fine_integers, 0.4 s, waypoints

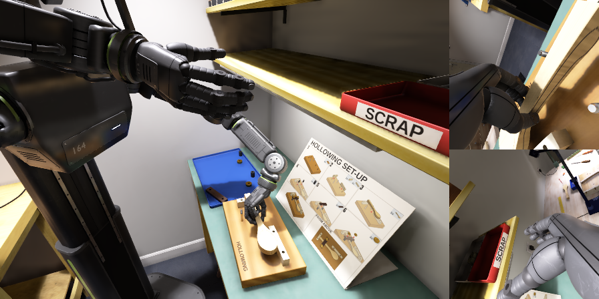R 515 -80 646, 74 65 -16, 59 -75 -30, 81, tips 13 -10 103, 18 89 104, 3 90 105, -11 90 102, -24 88 86. L 483 172 104, 26 -32 -91, 85 52 6, 14, tips 14 -24 105, 21 -51 105, 6 -51 105, -8 -36 47, -19 -35 43. Base. Camera 619 -371 703, -34 80 -49, 93 35 -8
51462,-8015,64574,-19619,-4120,-14869,8060,1252,-1035,10329,1776,8899,10427,330,8963,10528,-1055,8991,10218,-2364,8786,8575,48293,17210,10414,13515,23784,-2103,1446,1403,-2411,10452,2094,-5119,10547,596,-5115,10547,-839,-3571,4666,-1855,-3531,4300,0,0,0

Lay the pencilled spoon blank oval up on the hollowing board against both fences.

51516,-8014,64559,-19613,-4119,-14878,8060,1252,-1034,10329,1776,8898,10428,330,8961,10528,-1056,8989,10218,-2364,8785,8576,48304,17136,9657,13593,23638,-2338,35,1618,-4425,9745,1864,-4030,10152,497,-4123,10099,-850,-3496,4716,-1806,-3448,4365,-11,7,1
